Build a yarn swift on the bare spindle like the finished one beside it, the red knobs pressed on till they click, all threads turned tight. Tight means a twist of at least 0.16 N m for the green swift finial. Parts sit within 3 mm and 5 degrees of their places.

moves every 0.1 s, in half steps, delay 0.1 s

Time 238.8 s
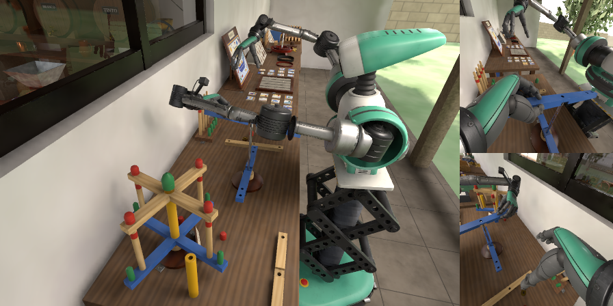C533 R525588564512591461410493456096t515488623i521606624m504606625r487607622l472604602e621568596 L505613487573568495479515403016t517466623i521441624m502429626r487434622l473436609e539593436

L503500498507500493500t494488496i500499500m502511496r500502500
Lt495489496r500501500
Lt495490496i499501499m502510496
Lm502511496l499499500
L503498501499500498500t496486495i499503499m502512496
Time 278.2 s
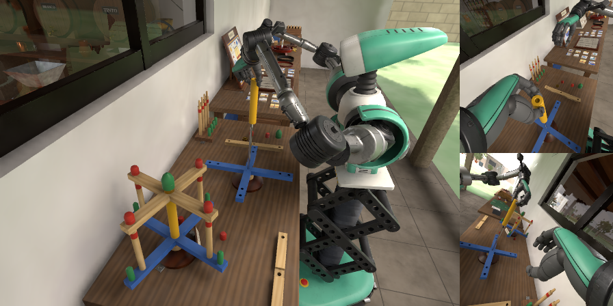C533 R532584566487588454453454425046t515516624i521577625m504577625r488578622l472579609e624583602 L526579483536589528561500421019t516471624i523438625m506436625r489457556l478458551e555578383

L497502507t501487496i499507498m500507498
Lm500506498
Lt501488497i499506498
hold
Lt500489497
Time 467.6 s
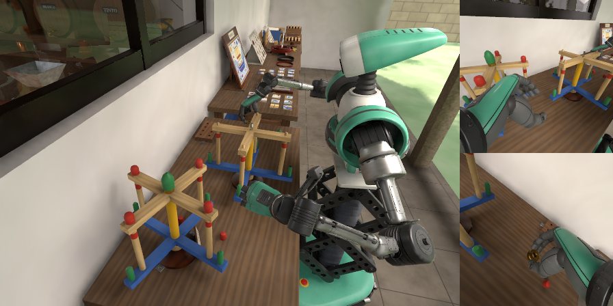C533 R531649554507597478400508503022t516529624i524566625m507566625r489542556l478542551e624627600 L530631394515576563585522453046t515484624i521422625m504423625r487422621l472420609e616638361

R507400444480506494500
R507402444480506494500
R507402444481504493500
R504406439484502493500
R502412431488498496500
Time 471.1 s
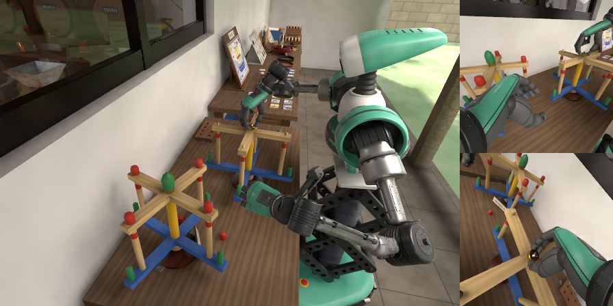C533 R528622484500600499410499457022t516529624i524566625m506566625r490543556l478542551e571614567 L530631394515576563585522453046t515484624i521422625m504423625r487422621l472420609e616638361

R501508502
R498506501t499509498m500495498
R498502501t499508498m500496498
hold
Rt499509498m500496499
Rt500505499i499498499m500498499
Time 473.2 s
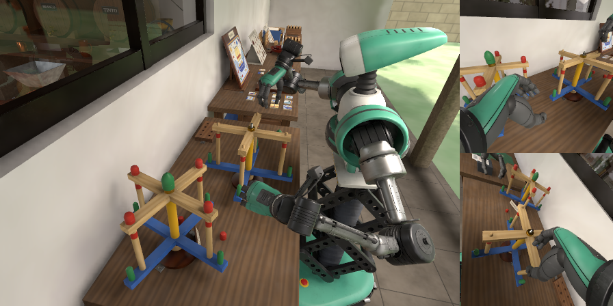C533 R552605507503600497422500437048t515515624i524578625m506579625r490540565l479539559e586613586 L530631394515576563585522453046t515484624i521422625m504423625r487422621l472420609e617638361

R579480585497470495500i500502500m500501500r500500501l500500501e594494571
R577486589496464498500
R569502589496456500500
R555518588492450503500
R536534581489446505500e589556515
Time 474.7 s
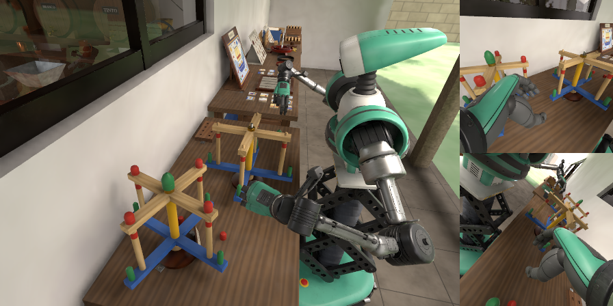C533 R574648565498599488471488405051t515514624i524580625m506580625r490540566l479539560e651639593 L530631394515576563585522453046t515484624i521422625m504423625r487422621l472420609e616638361

R511596564514542496500
R510596562512540497500
R510596562511540495500
R508584554511536495500
R507564541510528496500
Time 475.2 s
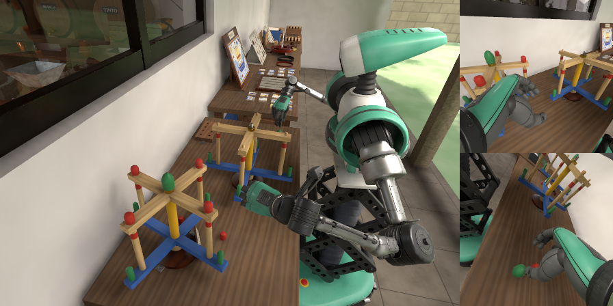C533 R576671581499600498441498419051t515514624i524580625m506580625r490540566l479539560e663648581 L530631394515576563585522453046t515484624i521422625m504423625r487422621l472420609e616638361

R504540526506518499500
R503518512
R499504503
R499500498502500499500
hold
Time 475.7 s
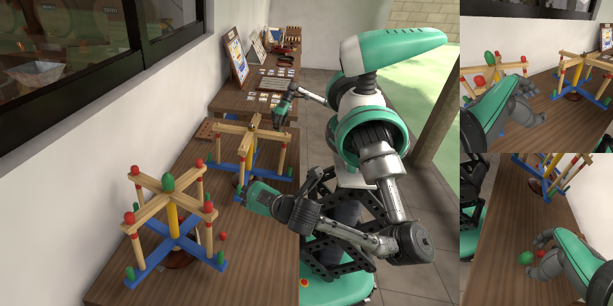C533 R577675583499600500437500423051t515514624i524580625m506580625r490540566l479539560e665649579 L530631394515576563585522453046t515484624i521422625m504423625r487422621l472420609e616638361

hold
R497522499
R494544499t500503500i500497500m500498500
R496554498i500499500m500499500
R499548498t500508500i499496500m500497500r500500498l500500499
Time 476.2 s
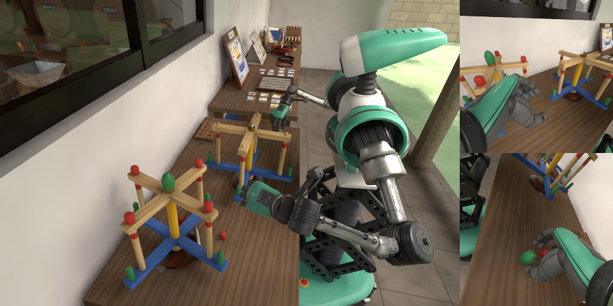C533 R576683583500600500437500422047t515516624i524579625m506579625r490540566l479539560e665650578 L530631394515576563585522453046t515484624i521422625m504423625r487422621l472420609e616638361

R500528500t500503500i500497500m500497500r500499500l501500500
R500510500t500505500i500497500r500500499l500500499
Rt500499500r500500501l500500501
Rt500503500i500498500m500499500r500501500l500501500
Rt500508498i499495499m500496499r500500498l500501498
Rt500504500i500495500m500496500r500500501l501500500
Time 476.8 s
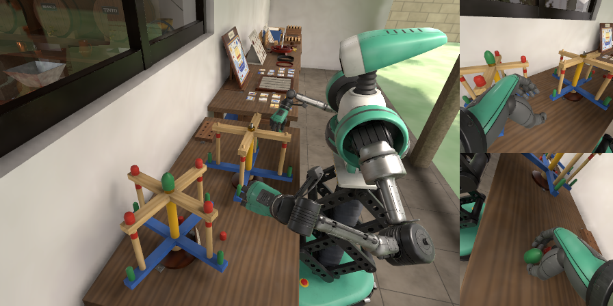C533 R576686583499600500437500423037t515522624i524574625m506575625r490541565l478540559e666650577 L530631394515576563585522453046t515484624i521422625m504423625r487422621l472420609e616638361

Rt500503500i500496500m500496500r500500501
Rt500501501i500497501m500497501
Ri500496500m500496500
Rt500502500i500496500m500496500
Rt500504499i500498499m500498499r500500499
Rt501511498i499496499m500497499r500500497l500500498
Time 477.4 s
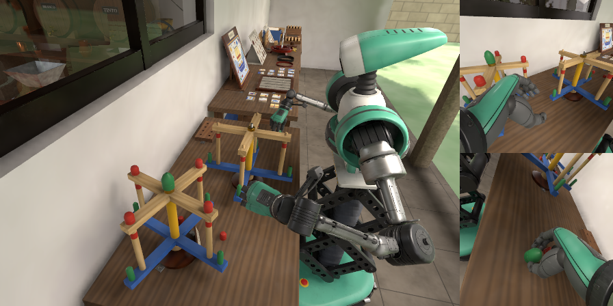C533 R576686583499600500437500423029t515525624i524569626m506569625r490541566l479539560e666650577 L530631394515576563585522453046t515484624i521422625m504423625r487422621l472420609e616638361

Rt501517495i499493498m500495498
R500498500m500494498r500500497l501500497
R500488500t501516496i499491498m500492498r500500497
R500476500i499490498l501501497
R500470500t502515496r500500497
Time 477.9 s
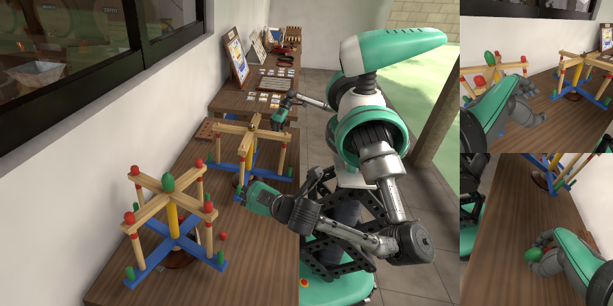C533 R576683583499600500437500422026t515527624i524569625m506569625r490540562l479539556e666650577 L530631394515576563585522453046t515484624i521422625m504423625r487422621l472420609e616638361

R500472500i499491498r500500497l500500498
R500482500l500500498
Rr500501497l500500498
hold
hold
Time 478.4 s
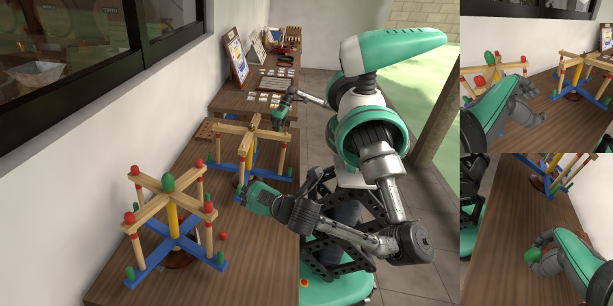C533 R576680583499600501437500422026t515527624i524568625m506568625r490541558l479540553e665650578 L530631394515576563585522453046t515484624i521422625m504423625r487422621l472420609e616638361

R490480485497500495500r500501498l500501499
R480456468493500493500
R469434451491502489500
R465422440490502487500r499501499l500501499
R462414434489502486500e442464555
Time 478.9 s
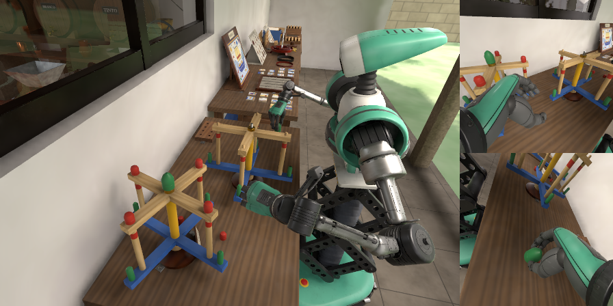C533 R570665572508599494436501423026t515527624i524568625m506568625r490542556l478541551e658647585 L530631394515576563585522453046t515484624i521422625m504423625r487422621l472420609e616638361

R460412433489502486500e434454557
R459412431488502484500e430448553
R458412432486502485500
R458412432487502487500
R460414433487502487500
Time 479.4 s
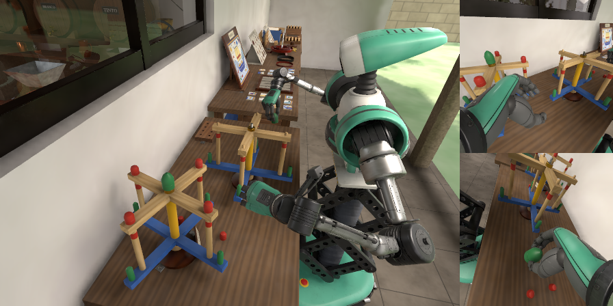C533 R561645556521597485436502424026t515527624i524568625m506568625r490542556l478542551e639632598 L530631394515576563585522453046t515484624i521422625m504423625r487422621l472420609e616638361

R462414434487502487500
R462414434484502486500
R460414433484502486500
R460414433487502487500
R460414433487502487500
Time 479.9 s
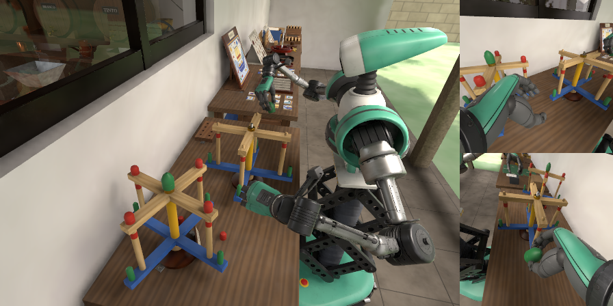C533 R552623538533591475435503424026t515527624i524568625m506568625r490542556l478542551e613628597 L530631394515576563585522453046t515484624i521422625m504423625r487422621l472420609e616638361

R462412432487502487500
R462414432486502485500
R462414432486502485500
R460414433487502487500
R462414432489504486500
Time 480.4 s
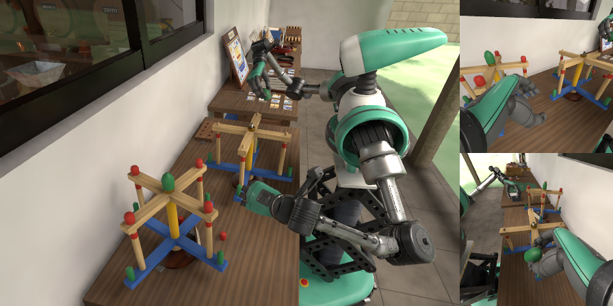C533 R542600520544582464434503425026t515527624i524568625m506568625r490542556l478542551e587620585 L530631394515576563585522453046t515484624i521422625m504423625r487422621l472420609e616638361

R462414432489504486500
R464418431488504489500
R464430428494504494500
R470450425501506502500
R481484436512506511500
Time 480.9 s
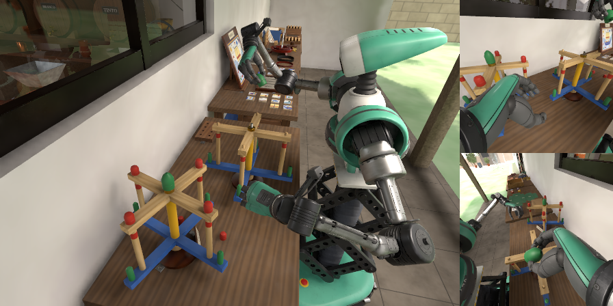C533 R533581502549576458432504427026t515527624i524568625m506568625r490542556l478542551e572607571 L530631394515576563585522453046t515484624i521422625m504423625r487422621l472420609e617638361

R493518455519508519500
R502542473522508524500
R508552483523506526500
R510556489525504525500t503516496i498491498r500501500
R512558493526504524500
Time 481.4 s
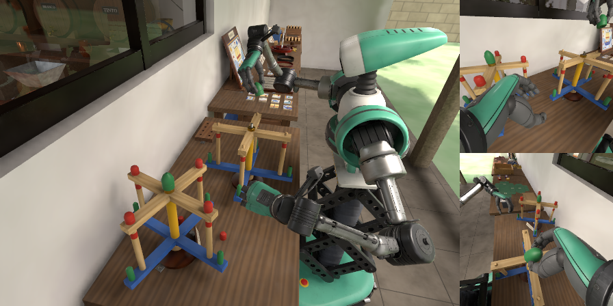C533 R533593494529592475427504432026t516527624i524568625m506568625r490543556l478542551e572606571 L530631394515576563585522453046t515484624i521422625m504423625r487422621l472420609e616638361

R514560492526506524500
R514560492526506524500
R514560492525504522500
R511558491525504522500
R496546479522498520500
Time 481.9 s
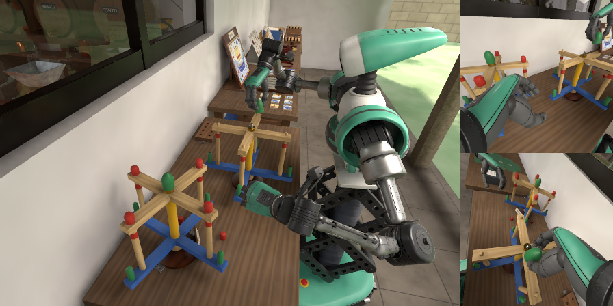C533 R535608493510599495423505436026t516527624i524569626m506568625r490543556l478542551e575609574 L530631394515576563585522453046t515484624i521422625m504423625r487422621l472420609e616638361

R481528465515492517500
R469508458505486511500
R464494461498484508500
R475492475
hold
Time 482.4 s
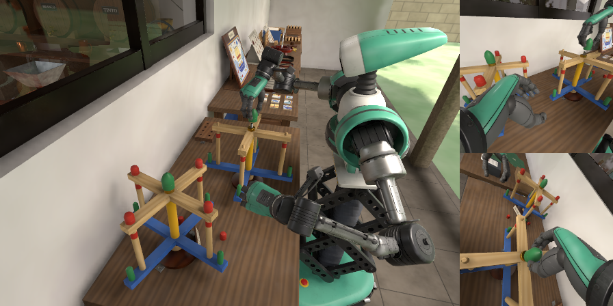C533 R528610484501600500430501429026t516527624i524569626m506568625r490543556l478542551e570608568 L530631394515576563585522453046t515484624i521422625m504423625r487422621l472420609e616638361

hold
Rt500516496
hold
hold
R500502500
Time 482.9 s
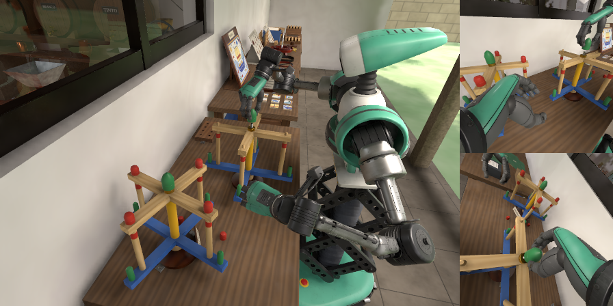C533 R528610484501600500430501429026t515527624i524568626m506568625r490543556l478542551e570608568 L530631394515576563585522453046t515484624i521422625m504423625r487422621l472420609e616638361

R502506499
R502508499
R502510499
R502512499
R502512499
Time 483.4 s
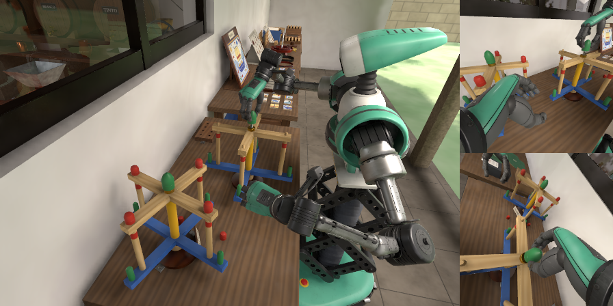C533 R528613484501600500430501429026t515527624i524568626m506568625r490543556l478542551e571610568 L530631394515576563585522453046t515484624i521422625m504423625r487422621l472420609e616638361

R500510500
R500498500
R500498500
hold
hold
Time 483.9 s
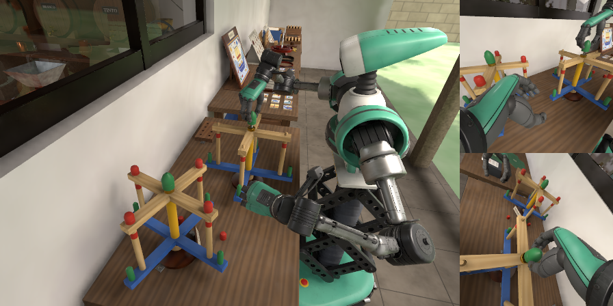C533 R528613484501600500430501429026t515527624i524568625m506568625r490543556l478542551e571610568 L530631394515576563585522453046t515484624i521422625m504423625r487422621l472420609e616638361

hold
hold
R500496500
R500494500
Rt503516495
hold
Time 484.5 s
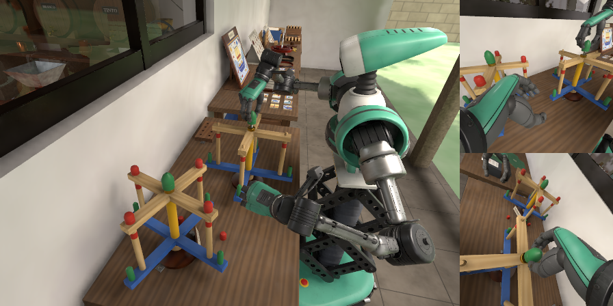C533 R528612484501600500430501429026t515527624i524568626m506568625r490543556l478542551e571609568 L530631394515576563585522453046t515484624i521422625m504423625r487422621l472420609e616638361

hold
hold
hold
R502502499
R502506499
R500510500
